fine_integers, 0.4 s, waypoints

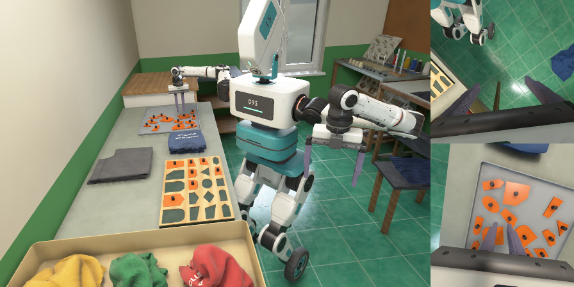R -26 -731 867, 1 1 -100, 84 -54 0, 27. L 320 430 1015, 0 0 -100, -35 94 0, 128. Base. Camera 1079 702 1529, -62 -63 -46, -70 72 -4
-2577,-73059,86715,-27533,-14988,-235,2665,32009,42973,101510,-5644,30903,5,12800,0,0,0

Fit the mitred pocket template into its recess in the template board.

-8572,-77505,82517,-28718,-12818,10,2665,32008,42972,101480,-5645,30902,22,12800,0,2,3
